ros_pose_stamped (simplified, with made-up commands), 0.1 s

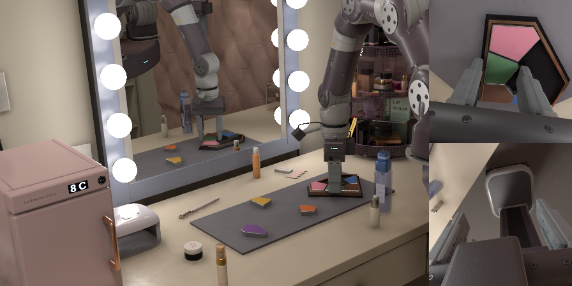R 349 37 285, 0 0 -100, 0 -100 0, 94. L 442 358 32, 0 0 -100, 100 -8 0, 47. Base. Camera -1017 428 640, 94 14 -32, 13 -99 -7
right_pose: {position: {x: 0.3486, y: 0.0374, z: 0.2851}, orientation: {x: 1.000, y: 0.000, z: -0.001, w: 0.001}}
right_gripper: {position: 0.0940}
left_pose: {position: {x: 0.4421, y: 0.3584, z: 0.0318}, orientation: {x: -0.734, y: -0.679, z: 0.001, w: 0.002}}
left_gripper: {position: 0.0470}
base: {forward: 0.0000, left: 0.0000, turn_left: 0.000}

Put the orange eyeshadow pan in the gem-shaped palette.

right_pose: {position: {x: 0.3487, y: 0.0375, z: 0.2851}, orientation: {x: 1.000, y: 0.000, z: 0.000, w: 0.001}}
left_pose: {position: {x: 0.4417, y: 0.3587, z: 0.0405}, orientation: {x: -0.734, y: -0.680, z: 0.002, w: 0.003}}
left_gripper: {position: 0.0550}
base: {forward: -0.0001, left: -0.0002, turn_left: 0.000}
